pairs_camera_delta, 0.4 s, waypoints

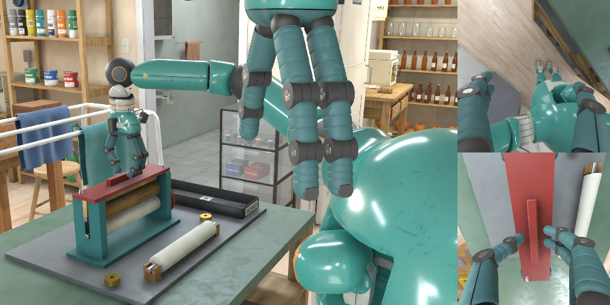R -253 40 1173, -2 96 27, 88 14 -46, 30, tips 0 -24 145, 12 23 146, -12 24 146. L 38 -6 361, -2 96 27, -27 -26 93, 126, tips 0 75 145, 12 -74 147, -12 -74 147. Base. Camera 1416, 1 -96 -27

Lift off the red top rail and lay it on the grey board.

R: position x=+0 y=+8 z=+2 rotation rx=+0.0 ry=+0.0 rz=+0.1 grip=-8 thumb thumb_x=+0 thumb_y=+0 thumb_z=+0 index index_x=+0 index_y=-1 index_z=+0 middle middle_x=+0 middle_y=-2 middle_z=+0 | L: position x=+0 y=+0 z=+0 | base forward=+0 left=+0 turn_left=+0.0
